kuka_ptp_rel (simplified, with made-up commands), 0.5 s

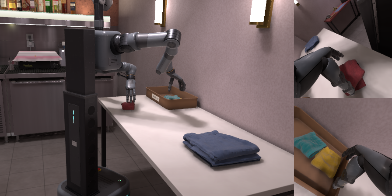R joints 63 96 -100 130 26 -56 109, 492 -347 945, -1 0 -100, 88 -48 -1, 86, tips 16 -4 124, 28 98 125, 6 97 125, -17 97 121. L joints 37 22 -76 121 63 -74 -40, 223 -121 882, 3 3 -100, 71 71 4, 96, tips 17 13 122, 29 -106 123, 6 -107 125, -18 -107 121. Torso joints 728. Base. Camera -1183 -1324 1367, 78 58 -25, 60 -80 4

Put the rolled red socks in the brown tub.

L: PTP_REL {A1 -0.24, A2 -0.02, A3 -0.40, A4 -0.64, A5 -0.28, A6 0.52, A7 -0.51}
